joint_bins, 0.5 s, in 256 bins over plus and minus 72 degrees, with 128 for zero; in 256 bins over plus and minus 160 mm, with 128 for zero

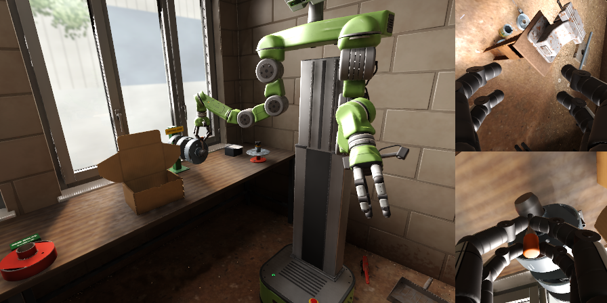R joints 70 -12 66 62 120 138 79, 209 -630 300, -6 -18 -98, 92 -39 1, 1, tips 18 -10 143, 18 7 142, -18 16 146, -18 -16 146. L joints 22 -21 49 98 134 105 -44, 498 426 352, 49 44 -75, 80 11 59, 68, tips 18 42 146, 18 -42 147, -18 -42 147, -18 41 146. Torso joints 812. Base. Camera 1061 563 654, -63 -72 -29, -74 67 -5

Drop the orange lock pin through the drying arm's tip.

128 130 113 133 138 114 139 2 128 128 128 128 128 128 128 128 128 128 128 128 128 128 128 128 128 128 128 137 128 128 128 128 128 128 128 128 128 128 128 128 128 128 128 128
